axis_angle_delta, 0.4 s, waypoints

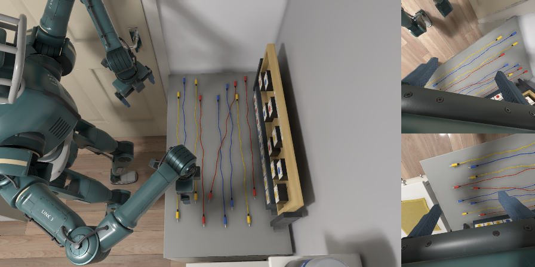R 524 -225 295, 0 0 -100, 0 100 0, 110. L 360 94 340, 4 15 -99, 71 70 13, 110. Base. Camera 585 -473 1173, -1 43 -90, 100 -2 -3

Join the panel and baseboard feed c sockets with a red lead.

right position: 0.0 0.0 0.0
left position: 1.9 -3.0 -3.0; rotation: 0.02 -0.05 -1.00 28.7
base: 0.0 0.0 0.0
